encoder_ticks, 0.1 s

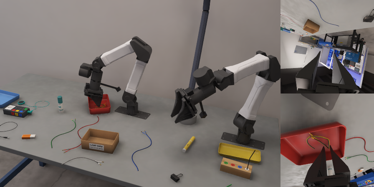R joints -73 -19 138 48 83 -20, 121 -480 39, 18 -17 -97, 79 62 4, 16. L joints 42 -20 123 16 83 1, 323 34 198, 56 -67 -48, 74 67 -8, 40. Camera 1331 343 830, -81 -38 -45, -43 90 1
1217,1836,3618,2598,2991,1820,16,2526,1823,3449,2228,2991,2062,40

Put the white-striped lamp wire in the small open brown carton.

1207,1805,3571,2654,2990,1808,16,2526,1823,3449,2228,2991,2062,40
